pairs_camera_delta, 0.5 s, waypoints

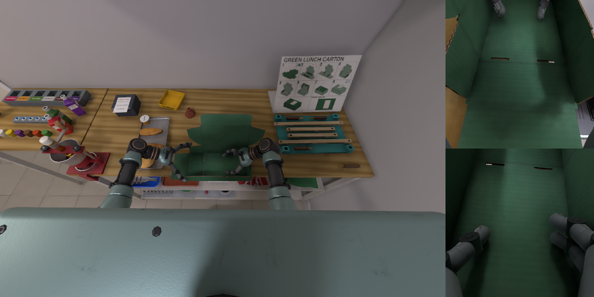R 23 76 798, -72 33 61, -9 -92 39, 70, tips 0 -43 145, 12 42 147, -12 44 146. L -167 66 778, 82 27 50, 0 88 -47, 126, tips 0 94 132, 12 -95 134, -12 -92 135. Base. Head 1 62. Camera 761, 0 -47 -88

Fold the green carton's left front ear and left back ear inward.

R: position x=+0 y=+9 z=+10 rotation rx=+0.6 ry=+0.8 rz=+0.0 grip=+1 thumb thumb_x=+0 thumb_y=+0 thumb_z=+1 index index_x=+0 index_y=+1 index_z=+0 middle middle_x=+0 middle_y=-1 middle_z=+1 | L: position x=+15 y=+0 z=+1 rotation rx=-0.1 ry=-0.2 rz=+0.0 thumb thumb_x=+0 thumb_y=-1 thumb_z=+1 index index_x=+0 index_y=+9 index_z=+6 middle middle_x=+0 middle_y=+10 middle_z=+7
